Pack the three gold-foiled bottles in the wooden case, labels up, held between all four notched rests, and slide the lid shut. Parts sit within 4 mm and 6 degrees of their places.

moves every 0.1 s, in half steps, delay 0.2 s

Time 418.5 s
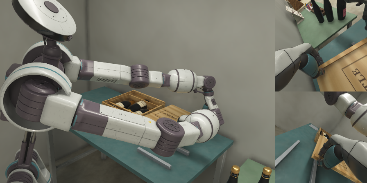C522 R571702576479595523435469570011t523543653i529575655m506575655e534638465 L617702618479595523436469570012t521458653i529426654m506425654e508626601

R486500519 L482502517e478520531
R484502518 L480504513e478522528
R482502517 L480506513
R486498515 L483502513
R487500513 L483502508
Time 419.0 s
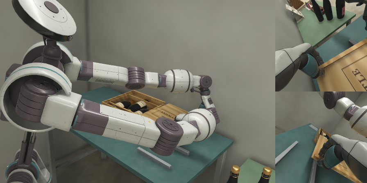C522 R567703581478595523435468569011t523543653i529575655m506576655e533639467 L613704623478595523436468569012t520458653i529426654m506425654e503632609

R490502508 L488502504
hold
L498500496
Rt498518494
hold
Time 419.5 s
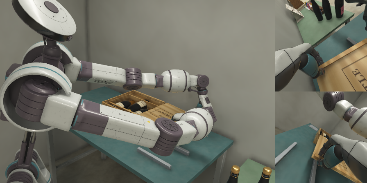C522 R564703584478595523435468569011t523543653i529575655m506576655e533639468 L610704626478595523436468570012t520458653i529426654m506425654e499634613

hold
R499498502500500500500 L497502498500500500500
R499498502498500499500 L495502497498500499500
R497500501 L492502497498500499500
R494500499498500499500 L491502495498500499500
